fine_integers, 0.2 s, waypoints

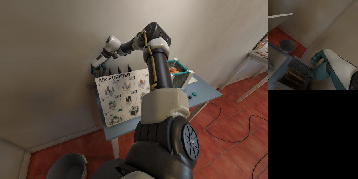R 499 -504 168, 0 0 -100, 64 77 0, 20, tips 15 29 124, 23 64 125, 6 64 125, -10 40 66, -22 39 60. Base. Head -64 42. Camera 76 -81 610, 26 -66 -70, -89 -44 9
49884,-50399,16796,-10742,-29492,16,1951,1524,2948,12440,2345,6395,12532,634,6402,12509,-983,4009,6610,-2170,3905,5970,0,0,0,-11154,7336

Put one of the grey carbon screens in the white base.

49905,-50400,16816,-10738,-29493,18,280,1674,4198,12190,2145,5695,12332,434,5702,12209,-972,4018,6573,-2130,3911,5920,9,9,7,-11129,7330
